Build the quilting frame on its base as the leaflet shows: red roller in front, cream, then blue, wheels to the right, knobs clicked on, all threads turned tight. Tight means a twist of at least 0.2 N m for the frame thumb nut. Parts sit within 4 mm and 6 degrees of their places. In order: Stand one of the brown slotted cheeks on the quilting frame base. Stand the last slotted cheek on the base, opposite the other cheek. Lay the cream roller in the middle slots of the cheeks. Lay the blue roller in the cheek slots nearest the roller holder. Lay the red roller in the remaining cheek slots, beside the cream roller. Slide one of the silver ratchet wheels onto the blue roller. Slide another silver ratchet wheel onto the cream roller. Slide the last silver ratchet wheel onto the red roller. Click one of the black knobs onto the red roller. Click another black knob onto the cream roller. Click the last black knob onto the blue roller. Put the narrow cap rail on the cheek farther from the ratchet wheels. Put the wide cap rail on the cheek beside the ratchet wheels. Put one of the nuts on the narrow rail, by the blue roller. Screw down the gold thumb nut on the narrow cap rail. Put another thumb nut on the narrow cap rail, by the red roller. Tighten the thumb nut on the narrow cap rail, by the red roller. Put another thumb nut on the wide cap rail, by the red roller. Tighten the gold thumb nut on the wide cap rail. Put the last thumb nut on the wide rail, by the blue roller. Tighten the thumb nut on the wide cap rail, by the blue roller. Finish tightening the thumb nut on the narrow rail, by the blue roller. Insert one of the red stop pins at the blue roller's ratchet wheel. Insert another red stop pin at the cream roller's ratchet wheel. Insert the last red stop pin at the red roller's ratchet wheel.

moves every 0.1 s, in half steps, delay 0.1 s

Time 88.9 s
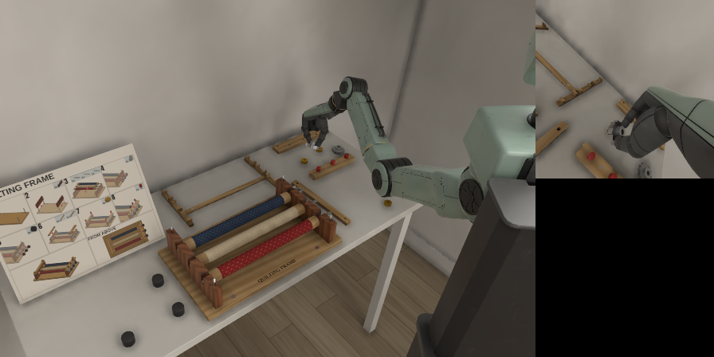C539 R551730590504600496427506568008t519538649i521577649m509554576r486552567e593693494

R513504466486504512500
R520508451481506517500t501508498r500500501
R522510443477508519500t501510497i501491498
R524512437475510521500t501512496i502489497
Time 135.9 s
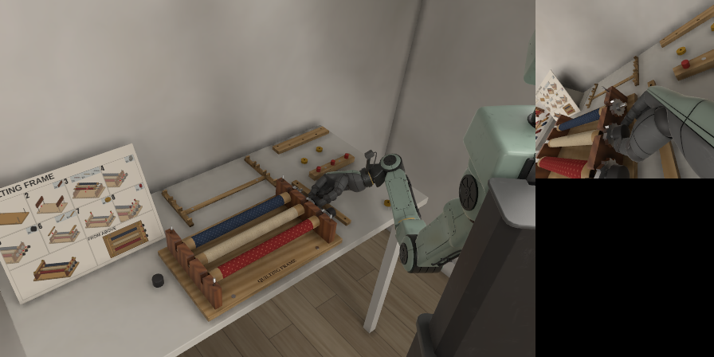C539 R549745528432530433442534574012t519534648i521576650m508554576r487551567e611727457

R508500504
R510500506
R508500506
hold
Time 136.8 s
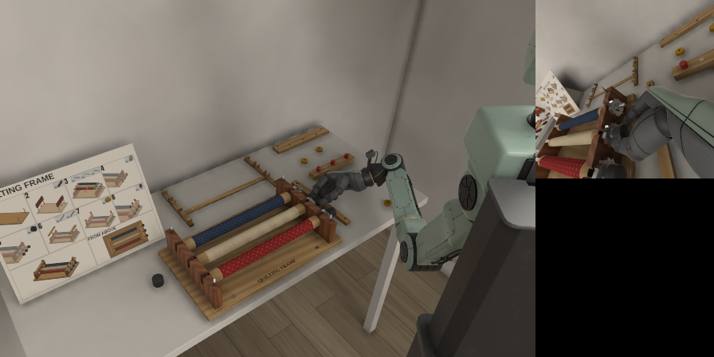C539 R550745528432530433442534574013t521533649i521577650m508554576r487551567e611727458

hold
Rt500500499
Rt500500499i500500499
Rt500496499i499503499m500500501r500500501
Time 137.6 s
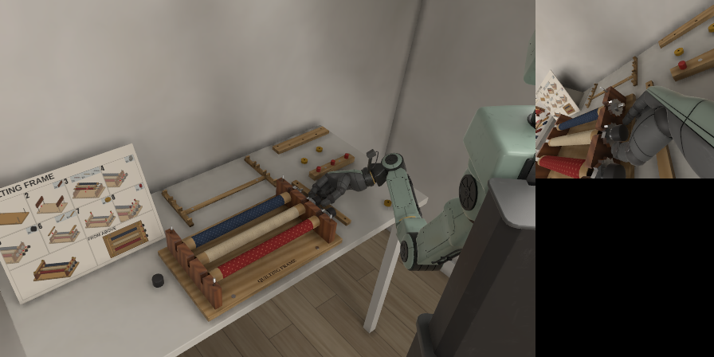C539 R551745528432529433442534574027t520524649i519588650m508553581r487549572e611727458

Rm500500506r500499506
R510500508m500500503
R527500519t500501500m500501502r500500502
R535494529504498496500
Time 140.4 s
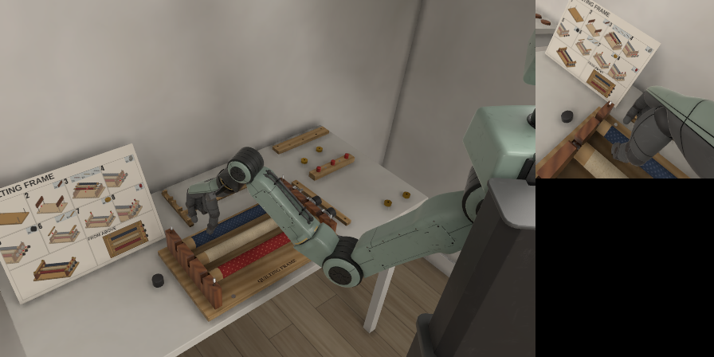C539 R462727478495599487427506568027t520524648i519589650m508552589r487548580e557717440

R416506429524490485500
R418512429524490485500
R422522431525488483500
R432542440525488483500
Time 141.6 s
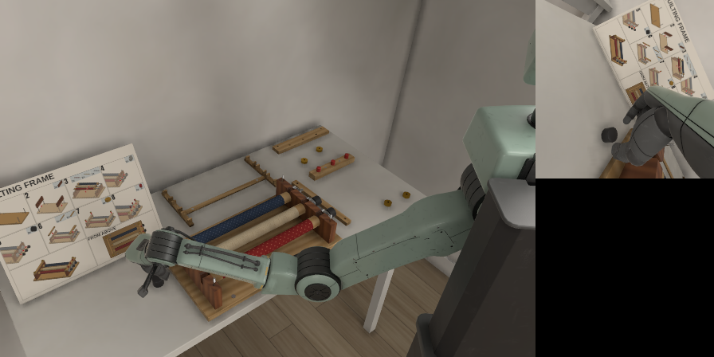C539 R434747455519594529417500556027t520524648i519589650m508552589r487548580e536703418

R502500500
R502502500
R500516500
R500532500
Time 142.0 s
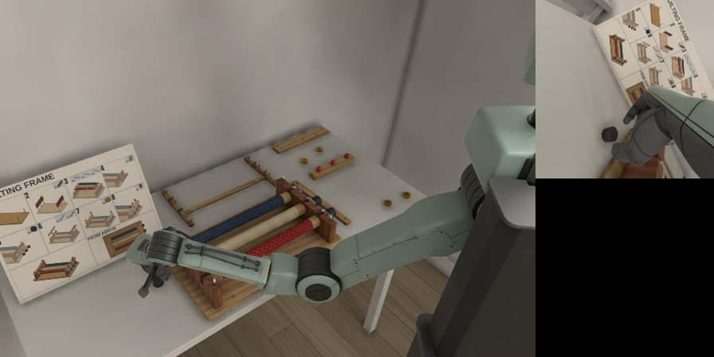C539 R434749455519594528417500556027t520524648i519589650m508552589r487548580e536704419

R502540500
R502536502500502500500
R500522502
R500506500500500500500
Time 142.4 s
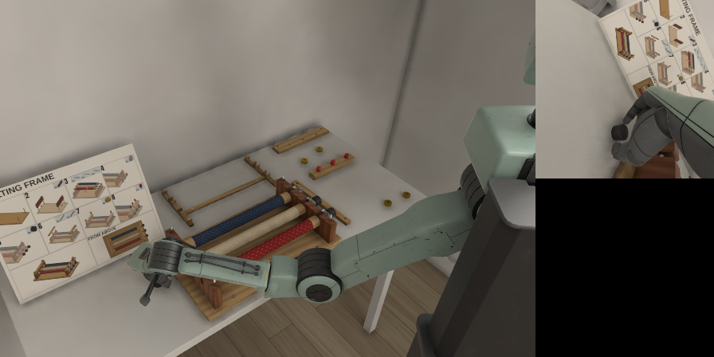C539 R434756455520594528418500557027t520524648i519589650m508552589r487548580e536704418

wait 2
Rt500501500
Rt500504500i500496500
hold
Rt500504500
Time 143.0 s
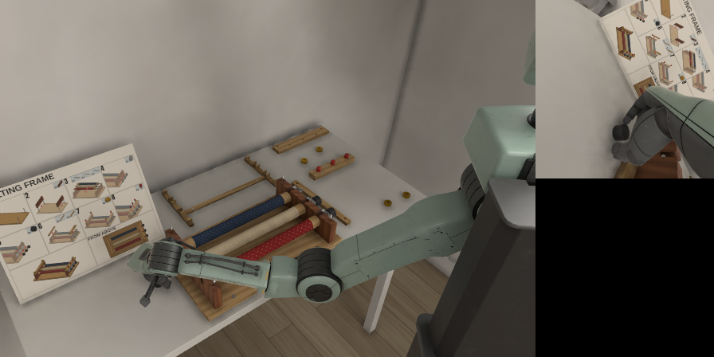C539 R434756455519594528418500557026t520526648i519588650m508552589r487548580e536704419

Rt500503500i501496500
Rt500503500
Rt500503500i501497500
Rt500503500i500497500
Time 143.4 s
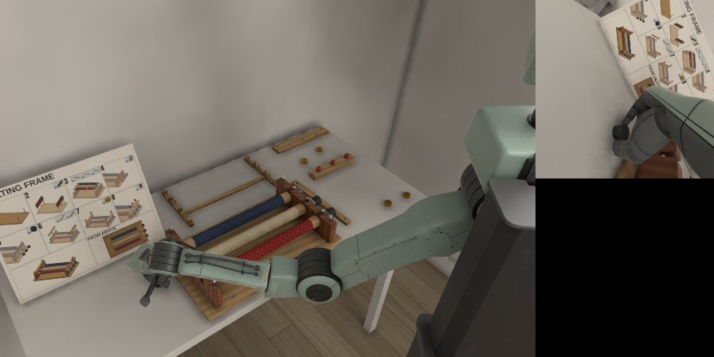C539 R434756455519594528418500557018t520531648i521583650m508553589r487548580e536704419

Rt500503500i500497500
Rt500503500i500497500
Rt500504500i499500500
Rt500505499i500496499m500500499r500500499
Rt500511497i501489497m500500496r500500497
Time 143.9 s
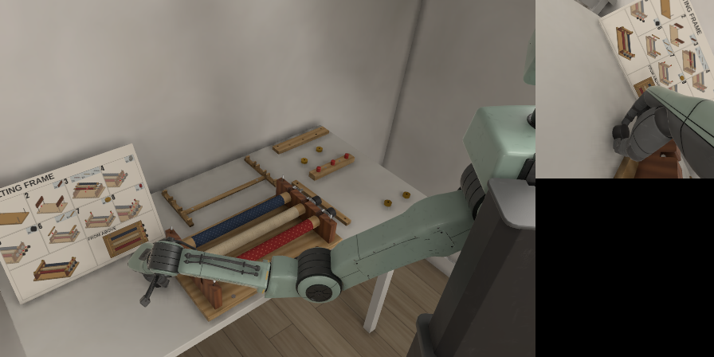C539 R434756455519594528418500557014t520534649i520581650m508553589r487548580e536704419

Rt501515495i503482495r500500496
R500494500m500500496
R500474500496500502500t501515496m500500496r500500497
R502450502494502504500m500500496r500500497
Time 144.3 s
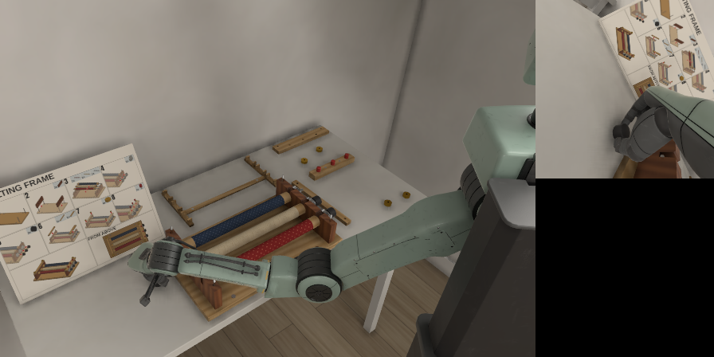C539 R434754455519594527418500557012t520535648i521579649m508553584r487549575e537704419

R510426510488504506500m500500496r500500497
R519410517480506511500m500500496r500501497
R535414531476508513500m500500496r500501497
R554428544476510513500
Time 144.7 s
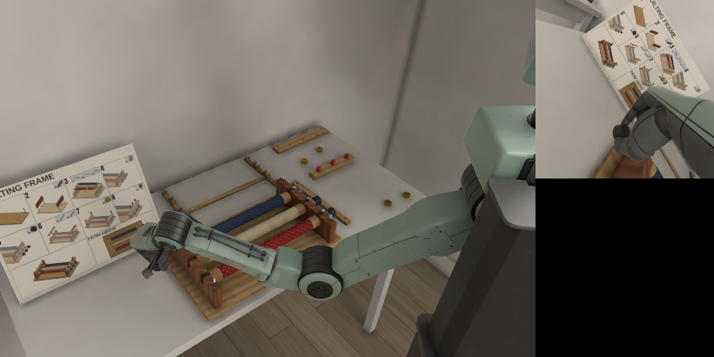C539 R437738457513598517419500559012t520535648i521579649m508553579r487549572e538705422

R568448558476508513500m500501497r500501497
R580466565476508513500
R586480571478508513500
R589486573480508513500t502515496r500501498
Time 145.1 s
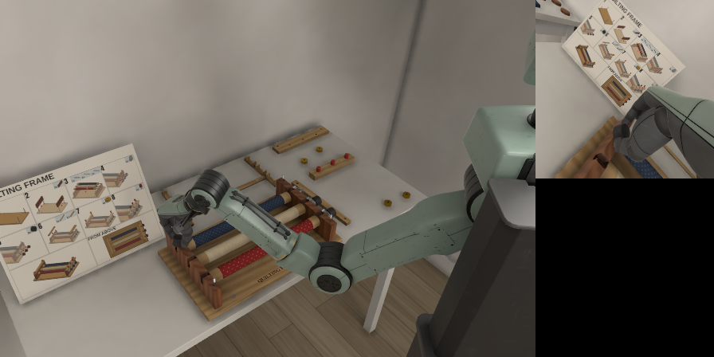C539 R454728471501600498423502564012t520535648i521579649m508554576r487550569e550714433

R591488573480508513500
R591490573478508513500
R591492573478506513500
R591494573480506511500
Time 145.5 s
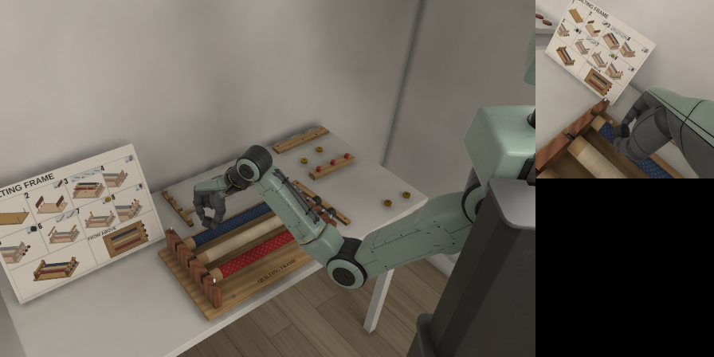C539 R473725487490598483427504568012t520535648i521579649m508554576r487551567e563720443

R588496571480508511500
R588498571478508513500
R588500571478506513500
R588502571480506513500
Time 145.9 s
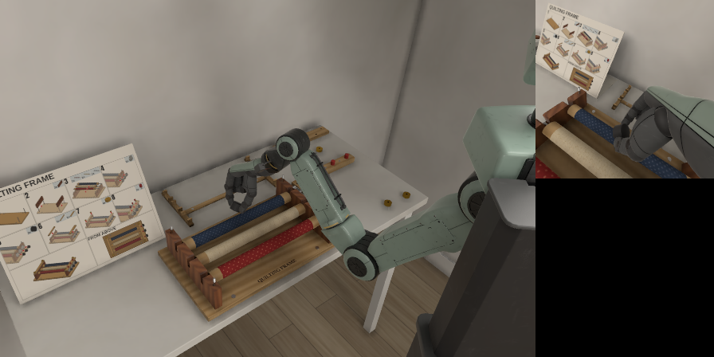C539 R492724502479593469430508571012t520535648i521579649m508554576r487551567e576723451

R588502571482508515500
R588504571482508515500
R588508569482506515500
R588510569483506517500
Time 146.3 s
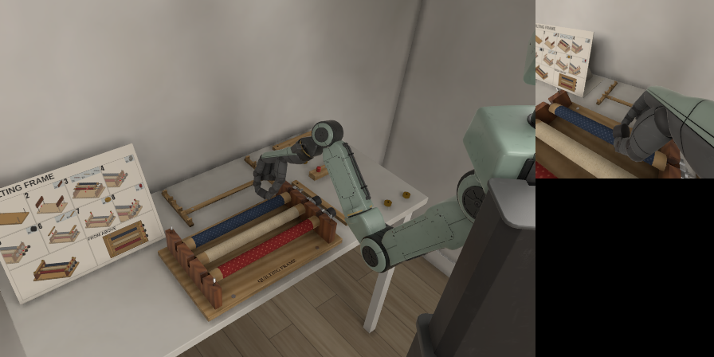C539 R511725517467584458432510573012t520535648i521579649m508554576r487551567e588723458

R588512569483508517500
R588514569482508515500
R586516569482508515500
R586518569482508515500
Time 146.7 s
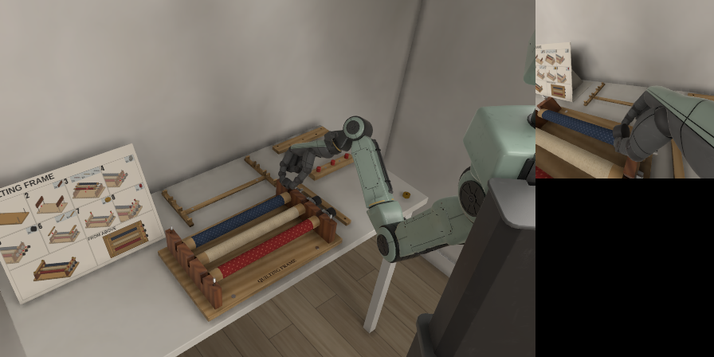C539 R530727532454573449435511575012t520535648i521579649m508554576r487551567e599722465

R588518569484506515500
R586518567484506515500
R580524561481508517500
R570532556479510519500
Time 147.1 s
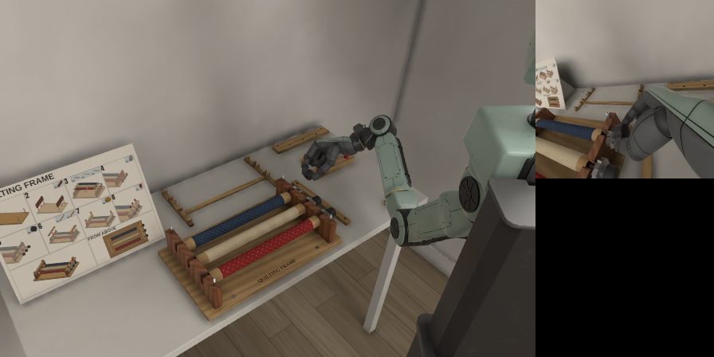C539 R546730545445561443437514576012t520535648i521579649m508554576r487551567e606718472

R541544533479512521500
R502556504479512523500
R473556481483508519500
R463544471488506512500
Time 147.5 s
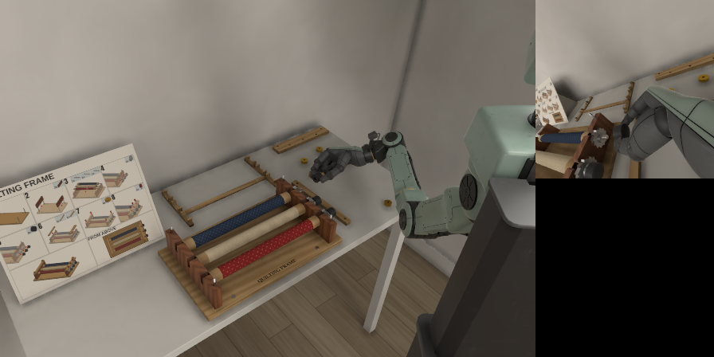C539 R552740550432540439440517578012t520535648i521579649m508554576r487551567e612715476

R467528473492504506500
R479512483496502504500
R490504492
hold
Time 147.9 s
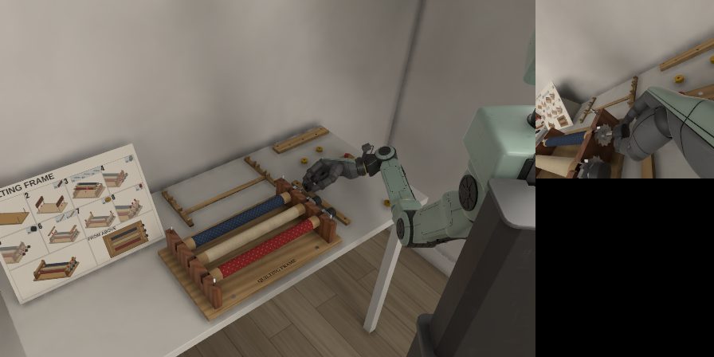C539 R546745545428534439441518579012t520535648i521579649m508554576r487551567e610719472

hold
R494498496
R488498492
R486500490498500502500
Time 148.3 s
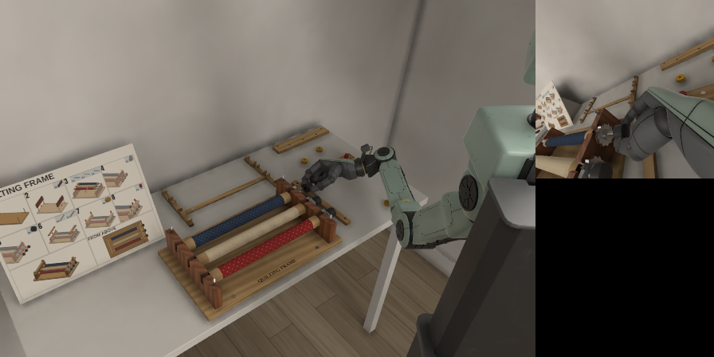C539 R545745545428534439441517579012t520535648i521579649m508554576r487551567e610719471

R488502490
R490502490
R490500492
R492498494
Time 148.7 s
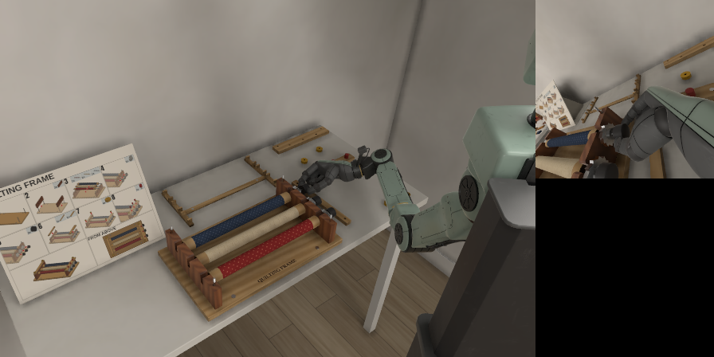C539 R542745542428533439441518579012t520535648i521579649m508554576r487551567e608721469

hold
R500500500
hold
Rt503519494i503481494r500500501
R494500496t504531488i505469488m500500501
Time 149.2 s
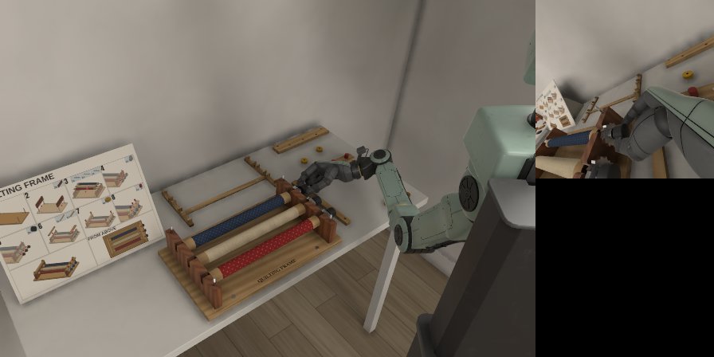C539 R541745542428532439441518579012t520535648i521579649m508554576r487551567e608721468

R488500490t504536486i506465486
R486500488i507464485
R486500490m500500499
Rt504536485
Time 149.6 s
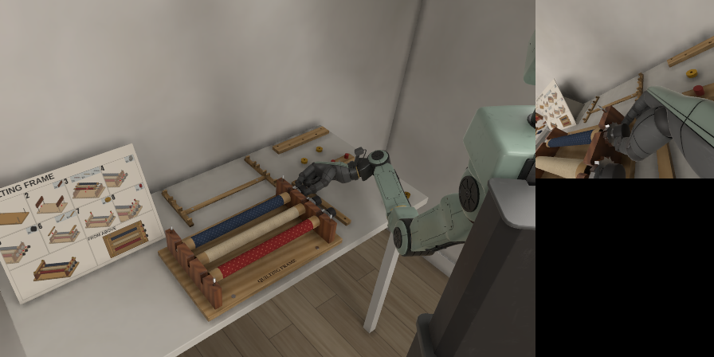C539 R539745541428533439441518579011t520536648i521578649m508554577r487551568e607722467

R494500494r500501499
hold
hold
R498500498
R502500500
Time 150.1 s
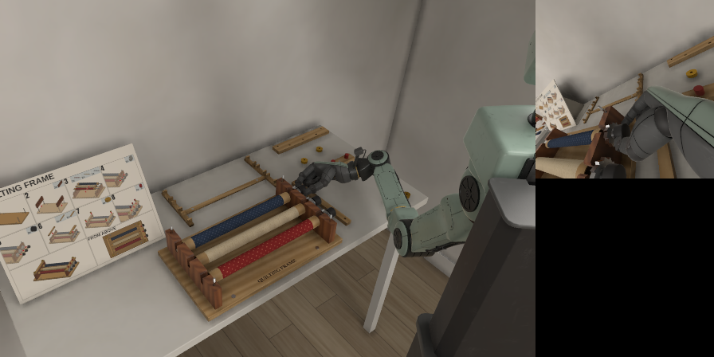C539 R539745541428533439441518579011t520536648i521578649m508554576r487552567e607722466

R506500502
R508500504
R508500506
R506500504
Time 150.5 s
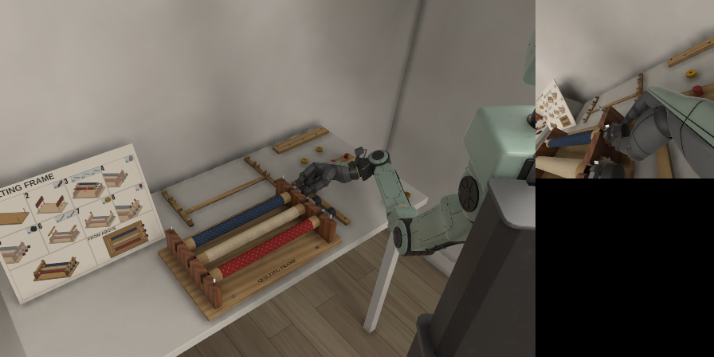C539 R540745541428533439441518579011t521536648i521578649m508554576r487552567e608722467

hold
hold
Rt501519494i503481494
Rt499500500i500499500
Rt500499500i500501500
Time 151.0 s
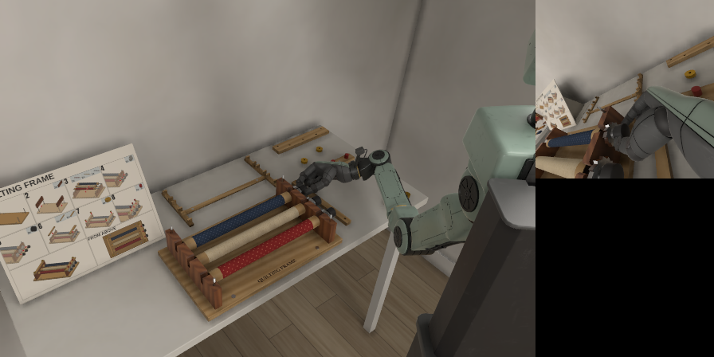C539 R540745541428533439441518579011t521535648i520578649m508554576r487552567e608722467

hold
Rt500500499
Ri500500499
R500500500t500496500i500504500m500500501r500500501
Rt499490500i499509500m500499506r500498505
Rt499489501i499510501m500498509r500498506
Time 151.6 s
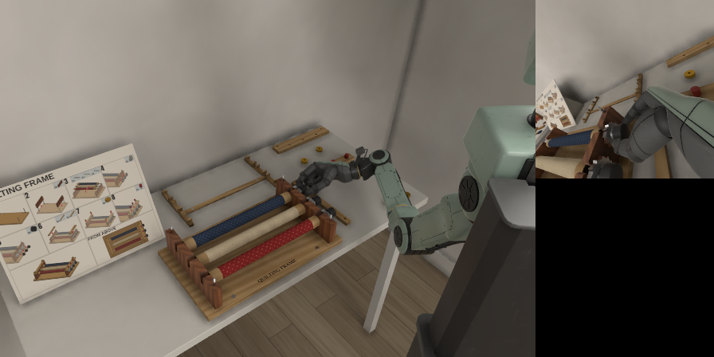C539 R540745541428533439441518579016t521532648i520582649m508554576r487552567e608721468

Rt499494501i499505501m500498509r500499506
R506500506t500499500i500500501m499500507r500499507
R519500515t500502500i500497500m499501505r500499506
R531496519r500498505
